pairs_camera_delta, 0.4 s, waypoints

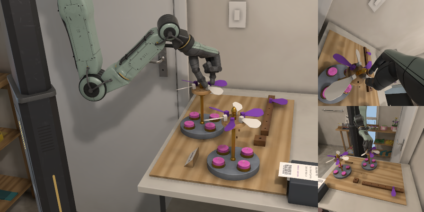R 179 -89 1487, 26 93 25, 79 -36 49, 5, tips 19 39 149, 21 74 151, 8 53 82, -13 50 74. Base. Camera 1622, -6 -90 -42

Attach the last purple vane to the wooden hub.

position x=+130 y=-31 z=+42 rotation rx=-2.7 ry=-12.5 rz=-5.3 grip=-1 thumb thumb_x=+0 thumb_y=-1 thumb_z=+0 index index_x=+0 index_y=+0 index_z=+0 middle middle_x=+0 middle_y=+0 middle_z=+8 ring ring_x=+0 ring_y=-2 ring_z=+5 | base forward=+0 left=+0 turn_left=+0.0
